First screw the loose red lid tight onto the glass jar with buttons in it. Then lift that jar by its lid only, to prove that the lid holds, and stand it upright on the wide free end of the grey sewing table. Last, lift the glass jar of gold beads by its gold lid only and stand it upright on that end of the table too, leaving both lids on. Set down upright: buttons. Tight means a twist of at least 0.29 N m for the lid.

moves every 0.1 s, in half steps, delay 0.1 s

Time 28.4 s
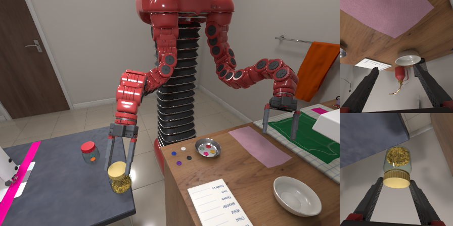C533 R455604326485575435597500478057e463570416 L599596357472567431592500462080e594571442

R365552549500526500500e452534536 Le504500499
R369554550500526500500
R375556549500524500500
R385558546501522502500
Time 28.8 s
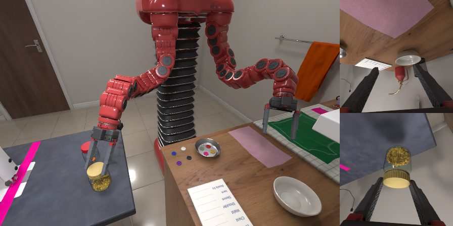C533 R434613332477575438593499464057e455574422 L599596357472567431592500462080e594571442

R406562539501518502500
R426562531499514503500
R453558523
R475548514
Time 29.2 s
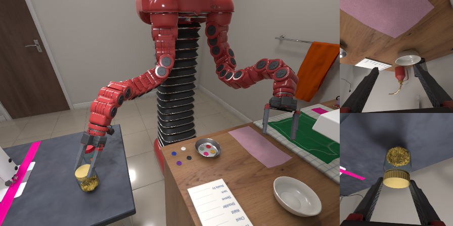C533 R419623338471575441590500456057e450579426 L599596357472567431592500462080e594571442

R492530507
hold
hold
hold
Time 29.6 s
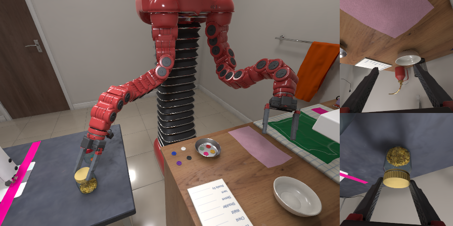C533 R417628339470575441589500455057e450582428 L599596357472567431592500462080e594571442

hold
R503502501502500499523
hold
hold
hold
